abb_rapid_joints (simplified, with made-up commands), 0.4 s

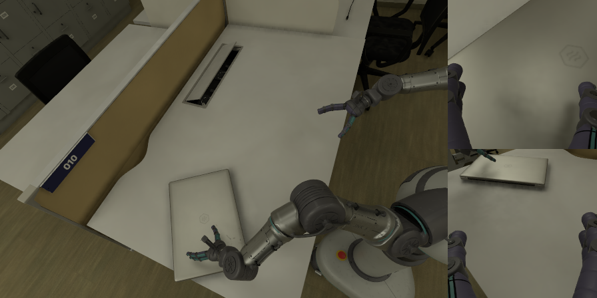R joints 122 12 70 86 4 -26 18, 336 146 972, -1 94 -34, 100 4 8, 83, tips 0 -50 96, 8 49 97, -8 49 97. L joints 151 39 -80 89 100 -52 -31, 197 622 858, 67 46 -58, 51 -86 -10, 83, tips 0 50 96, 8 -49 97, -8 -49 97. Torso joints 149. Camera -19 525 1577, 56 -8 -83, -35 -93 -15
T_ROB_R: MoveAbsJ [121.8,11.6,70.3,85.7,3.8,-26.2,17.6], v10, fine, tool0;
T_ROB_R: g_MoveTo 83.2;
T_ROB_R: Set_thumb [0.0,-49.8,96.1];
T_ROB_R: Set_index [7.6,49.0,96.9];
T_ROB_R: Set_middle [-7.6,49.0,96.9];
T_ROB_L: MoveAbsJ [150.8,39.3,-80.4,89.2,100.3,-52.3,-30.6], v10, fine, tool0;
T_ROB_L: g_MoveTo 83.2;
T_ROB_L: Set_thumb [0.0,50.0,96.0];
T_ROB_L: Set_index [7.6,-49.3,96.7];
T_ROB_L: Set_middle [-7.6,-49.3,96.7];
Set_torso [149.3];

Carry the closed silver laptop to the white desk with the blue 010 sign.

T_ROB_R: MoveAbsJ [121.6,11.6,70.3,85.9,3.8,-26.0,17.5], v10, fine, tool0;
T_ROB_L: MoveAbsJ [143.5,48.8,-71.2,72.2,116.5,-28.5,-22.9], v300, fine, tool0;
Set_torso [150.5];
